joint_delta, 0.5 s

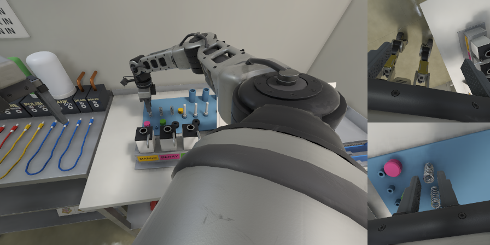R joints 79 54 -104 53 -81 69 -39, 503 -480 68, 0 0 -100, 61 -80 0, 27. L joints 117 -1 -99 80 -62 86 -102, 396 -78 335, 0 0 -100, 0 -100 0, 110. Torso joints 466. Base. Head -61 46. Camera 80 -70 541, 34 -61 -72, -87 -49 0

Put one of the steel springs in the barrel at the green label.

R486491502485504489493500 B500500500
